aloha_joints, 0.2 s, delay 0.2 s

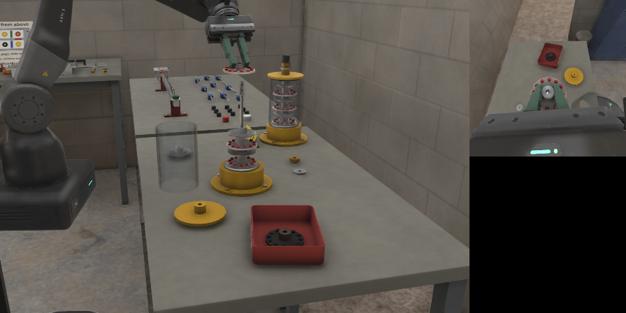R joints -26 28 87 -45 78 -67, 563 25 305, 22 -67 -71, -95 -31 0, 23. Torso joints 453. Base. Camera 527 -1110 475, 2 94 -34, 100 -2 0
[-0.461, 0.486, 1.512, -0.792, 1.368, -1.166, 0.21, 0.453, 0.000, 0.000, 0.000]

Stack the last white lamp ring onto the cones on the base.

[-0.422, 0.502, 1.545, -0.816, 1.307, -1.154, 0.11, 0.453, 0.000, 0.000, 0.000]
